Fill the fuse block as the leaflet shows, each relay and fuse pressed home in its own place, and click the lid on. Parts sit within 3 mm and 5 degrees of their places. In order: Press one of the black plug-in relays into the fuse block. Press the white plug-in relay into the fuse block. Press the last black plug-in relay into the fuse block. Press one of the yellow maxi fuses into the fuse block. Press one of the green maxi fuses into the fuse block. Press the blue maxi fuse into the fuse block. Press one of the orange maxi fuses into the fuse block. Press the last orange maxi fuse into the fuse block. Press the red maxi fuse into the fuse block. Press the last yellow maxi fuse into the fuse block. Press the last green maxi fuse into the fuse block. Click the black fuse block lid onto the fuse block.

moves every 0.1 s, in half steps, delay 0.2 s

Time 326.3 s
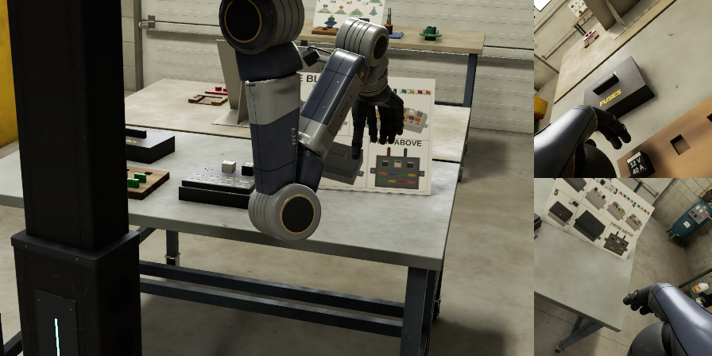C520 R548603584500600500542500591096t515488623i521606624m504606625r487607622l472604602e510613525 L394652713501600502473502404040t515480624i524426625m507426625r490460566l479461559e402607613

hold
hold
L500518496
L501534494500498500500t500497500i500505500m500504500
L500530496t500489500i500512500m500512500
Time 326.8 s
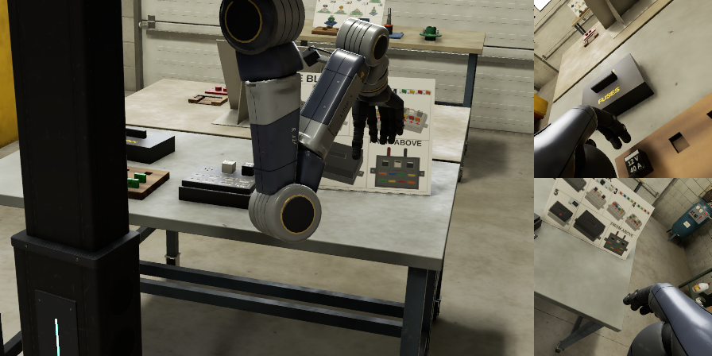C520 R548603584500600500542500591096t515488623i521606624m504606625r487607622l472604602e510613525 L394654713500600502473502404040t515480624i524426625m507426625r490460566l479461559e403607613

L501518497i500512500m500512500
L499508498t500491501i500506500m500505500
Lt500498499i499502499
Lt501490497i498505498m499504498r500500498l500500498
Lt502483494i498509497m499508496r500500497
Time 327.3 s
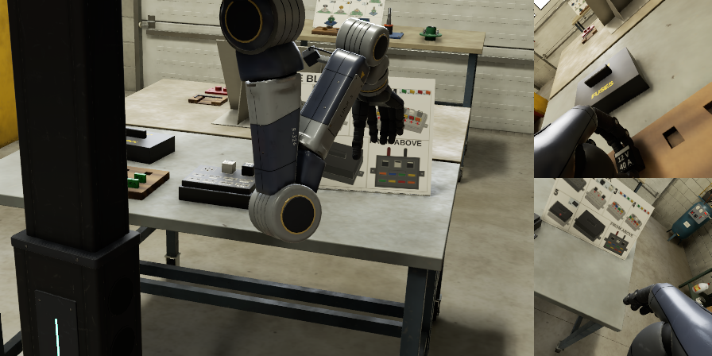C520 R548603583500600500542500591096t515488623i521606624m504606625r487607622l472604602e509613525 L394658713500600502474502403025t515474625i524435626m507434626r490460566l479461559e403608612

L500502496t502481494i499510497m499509496l501500497
L500490496t502480494i499511497m500509497r500500497
L501476497r500500497l501499498
L501462497t502481495r500500497l500499498
L502452496r500500497l500500498
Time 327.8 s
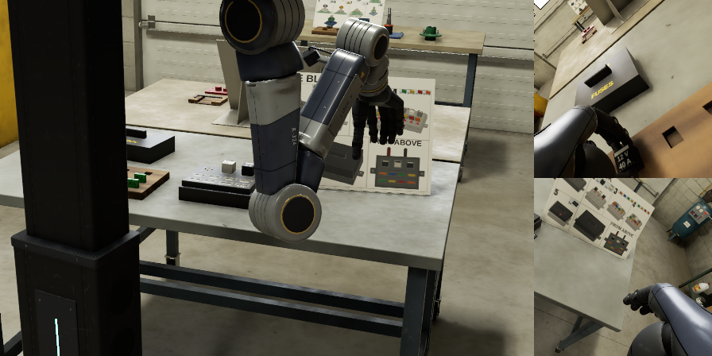C520 R548603584500600500542500591096t515488623i521606624m504606625r487607622l472604602e510613525 L394657712501600502474502403023t515473624i524435625m506435625r490460561l479460556e403608612

L519446492l500500498
L540448488r500499497l500499498
L568462480
L591478475
L601490473r499499499l500499499
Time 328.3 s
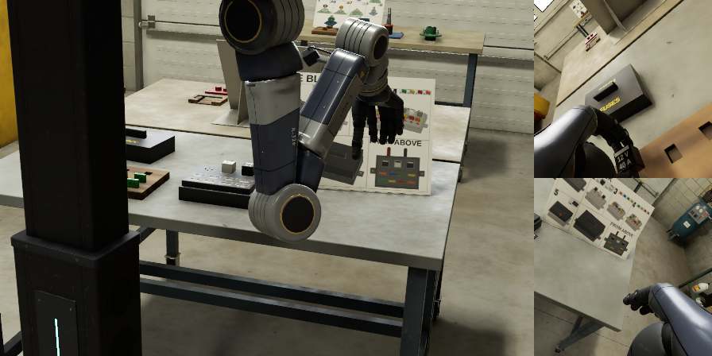C520 R548603584500600500542500591096t515488623i521606624m504606625r487607622l472604602e510613525 L403644710500600502474502403023t515473624i524436625m507435625r491459557l479459552e405609610

L603496471
L602498470
L602498470500502500500r500499499l500500499
L603498471
L603500471
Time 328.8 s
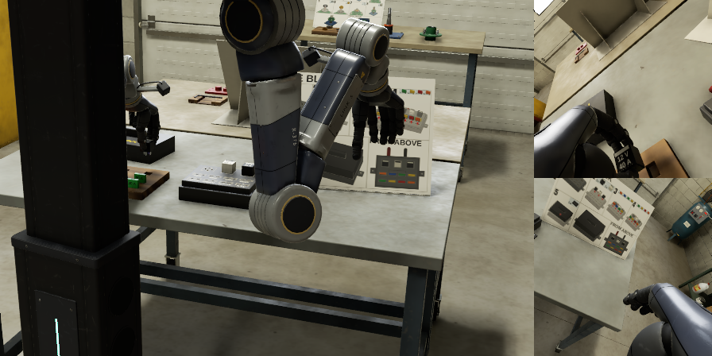C520 R548603583500600500542500591096t515488623i521606624m504606625r487607622l472604602e510613525 L431643703500600502474502404023t515473624i524436625m507435625r490458556l478458551e410611603

L601500473
L599498472
L586500475
L570506479
L543512486
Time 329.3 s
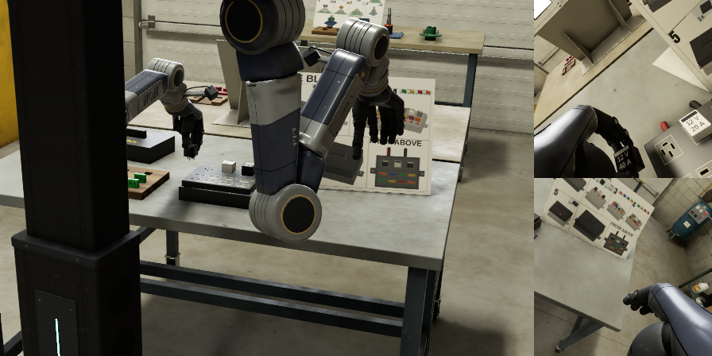C520 R548603583500600500542500591096t515488623i521606624m504606625r487607622l472604602e510613525 L458643696500600502473502404023t515473624i524436625m507435625r490457556l478458551e415611602

L522516493
L507512496
hold
hold
hold
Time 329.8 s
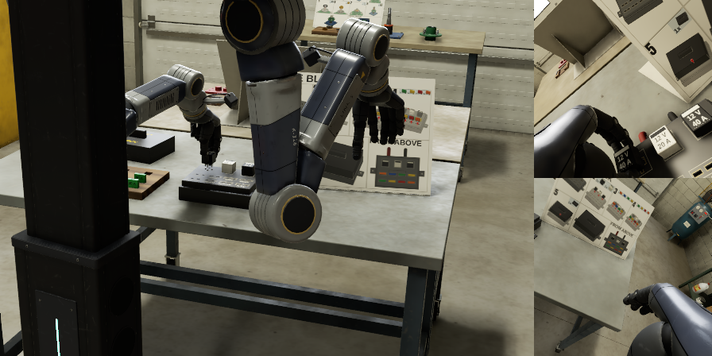C520 R548603583500600500542500591096t515488623i521606624m504606625r487607622l472604602e509613525 L465646694500600502473502404023t515473624i524436625m507435625r490457556l478458551e416610602

hold
L498502501
L499504503502498499500
L498506501
L499508498500498500500
L499510498
L499510498
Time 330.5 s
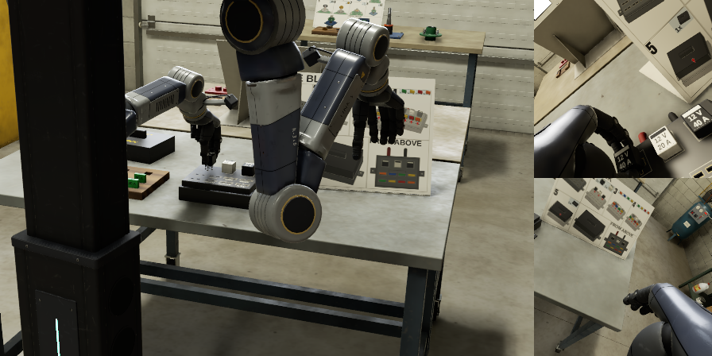C520 R548603583500600500542500591096t515488623i521606624m504606625r487607622l472604602e510613525 L465648694500600503474503403023t515473624i524436625m507435625r490457556l478458551e416610602

hold
hold
L497504499
hold
L497506499t502476492i498512497m499511496
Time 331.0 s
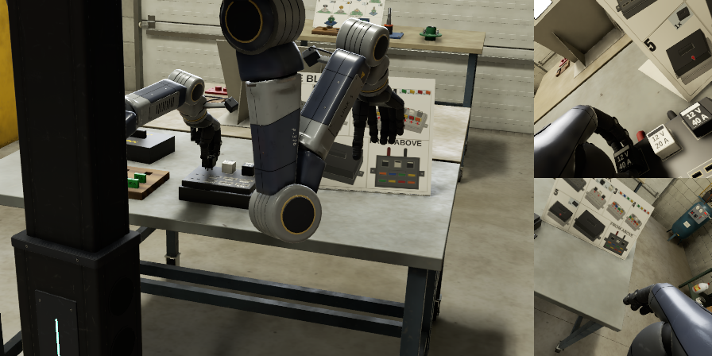C520 R548603583500600500542500591096t515488623i521606624m504606625r487607622l472604602e509613525 L465649694500600503475503403023t515473624i524436625m507435625r490457556l478458551e416610602

L498514497t504463483i497519493m499517492r500500501l501500501
L498522497498500501500t505459480i497521492m499519491
L496528498t506460481r500499500
L495532496496500500500
L495534496t505462483l500500499
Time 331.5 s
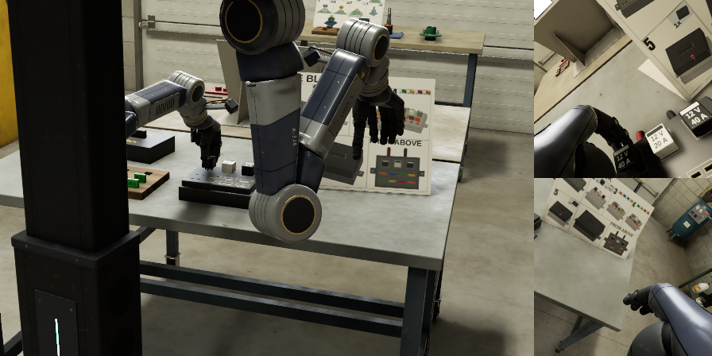C520 R548603583500600500542500591096t515488623i521606624m504606625r487607622l472604602e510613525 L465650694500600503475503403021t514472624i524436625m507435625r490457557l479458551e416610603

Lt505464484i496519492m498518492
L495520496497500502500t505466486i496518493m498517493
L496508498498500501500t505466486m499516493
L496498498
L496496498t505465486
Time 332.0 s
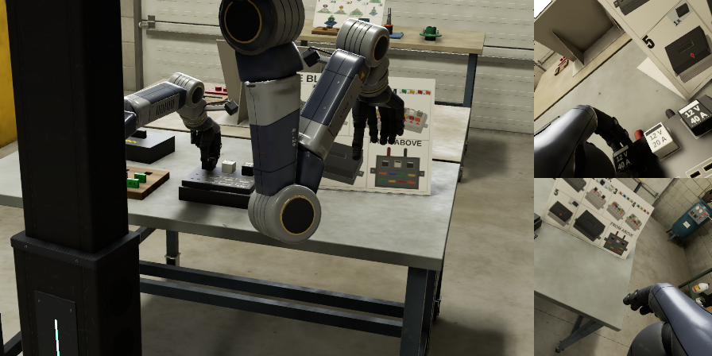C520 R548603583500600500542500591096t515488623i521606624m504606625r487607622l472604602e510613525 L465651694501600502475502403022t514473624i523436625m505436624r490457556l478458551e416610603

L496496498
hold
hold
L498504497
L498512497
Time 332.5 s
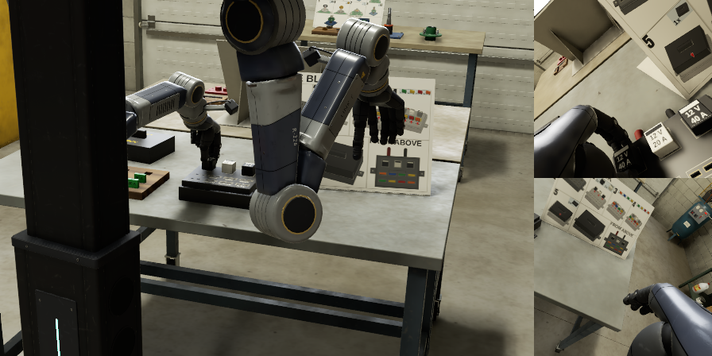C520 R548603584500600500542500591096t515488623i521606624m504606625r487607622l472604602e510613525 L465651694501600502475502403022t514473624i523436625m507436625r490457556l478458551e416610602

L498522497498500501500
L497532495497500502500t504466486
L495532496
hold
L495516496t505464485m499516493
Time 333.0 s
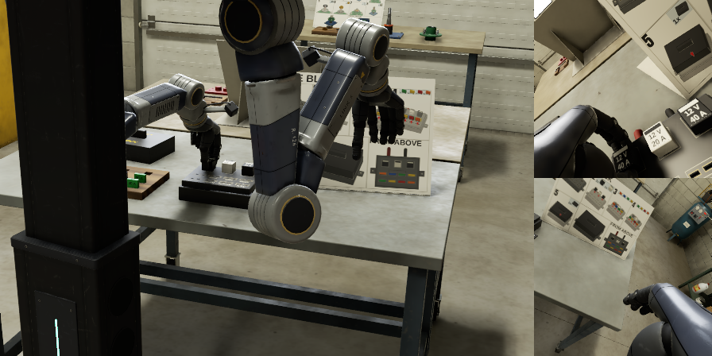C520 R548602583500600501542500591096t515488623i521606624m504606625r487607622l472604602e509613525 L465652694501600503475503403022t514473624i523437625m506436624r490457556l478458551e416610603

L496502498498500501500
L496496498
L496494498
L498494497
hold
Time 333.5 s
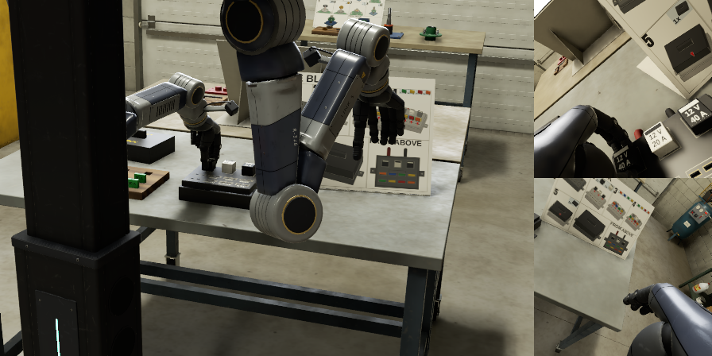C520 R548603584500600500542500591096t515488623i521606624m504606625r487607622l472604602e510613525 L465651694500600502475502403022t514473624i523437625m506436624r490457556l478458551e416610602

hold
L499498498t503473490i499515495m499513494
L497500499t501490498i500505499m500505499
Lt500501500i500499500m500499500
Lt500502500i499498500m500498500
Lt500502500i499497500m500497500
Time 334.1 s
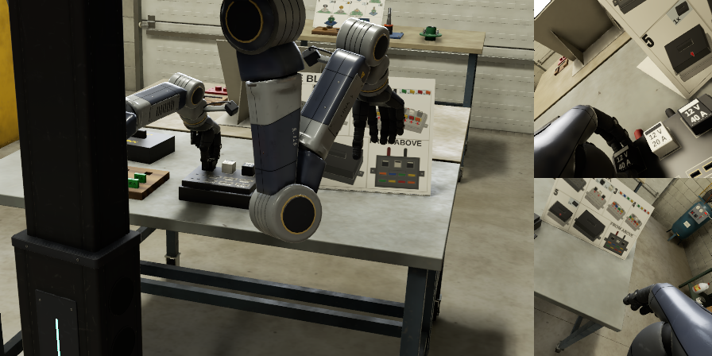C520 R548603583500600500542500591096t515488623i521606624m504606625r487607622l472604602e509613525 L465651695500600502475502403024t514474624i524436625m507435625r490457556l478458551e416610602

Lt500503500i499496500m500496500
L499500498
Li500498500r500501502l500501501
L499490498i501499500r500502503l500502504
L499474498t501499500r500503504l501502506
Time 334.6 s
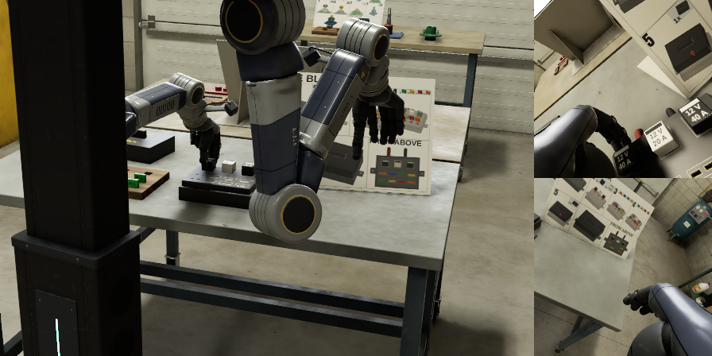C520 R548603584500600500542500591096t515488623i521606624m504606625r487607622l472604602e510613525 L465651694500600502475502403032t514478624i522431625m507430625r490457556l478458551e416610602

L489462498r500501505
L473456499502500499500
L445464500t500496500i501505500m500505500r500500505l500500504
L420480502503502498500
L402492504504502500500t500496500i500505500m500505500l500500502
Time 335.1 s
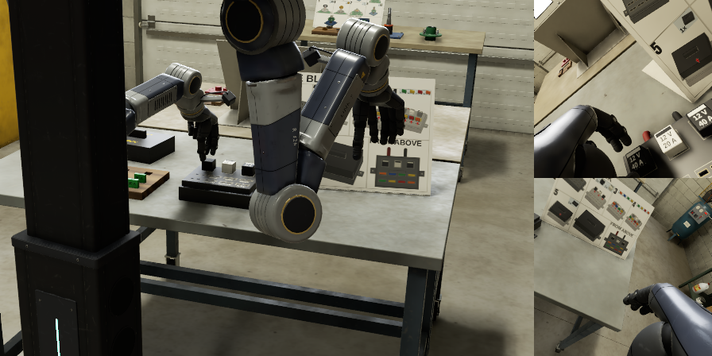C520 R548603583500600500542500591096t515488623i521606624m504606625r487607622l472604602e510613525 L461643695501600503475503403032t515477624i523430626m507430625r490459563l479461557e415611601

L397500503506500498500t500497500
L397502503506500498500t500497500
L397504503506500498500t500494499i499504499m500503499r500500499l500500499
L397504503508500497500t500498500i500501500m500501500r500501500l501500500
L396504501508500497500t500495499i500503499m500503499l500500499
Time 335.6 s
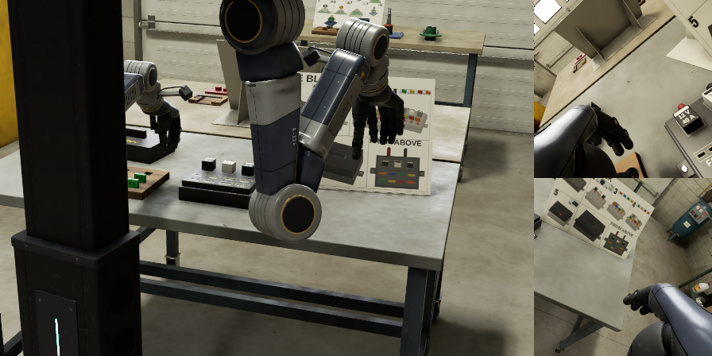C520 R548603583500600500542500591096t515488623i521606624m504606625r487607622l472604602e510613525 L437642695502600507474507404021t515472624i524436626m507436625r490459566l479461560e409613595

L394502502509500499500t500501501i501498501m500499501r500500501l500501500
L397504503506502498500t500502501
L398508501506502498500l500500501
L400514503506500498500
L411522503504500500500
